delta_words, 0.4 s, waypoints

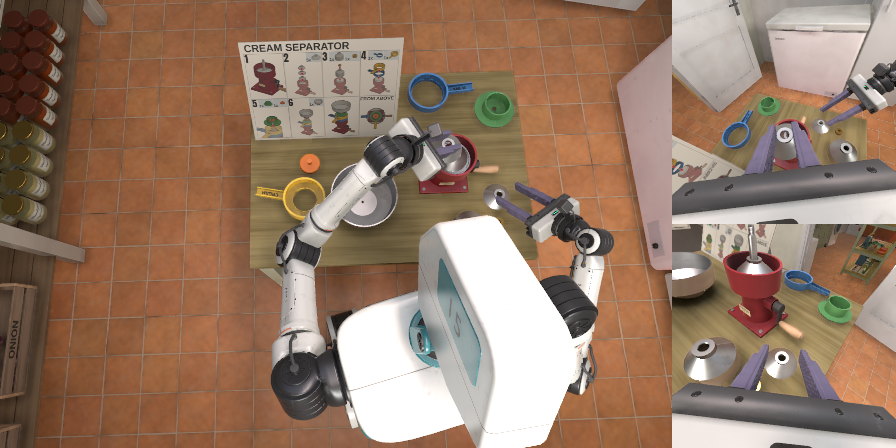R 465 1169 354, -44 64 63, 82 0 57, 56. L 257 967 419, 66 65 39, 51 0 -86, 29. Base. Camera 1979, 0 97 23, 100 0 0

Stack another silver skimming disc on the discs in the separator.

R right 0 tipaway 0 L right 43 down 24 away 18 cw 5 tipright 1 close 29 B500500500
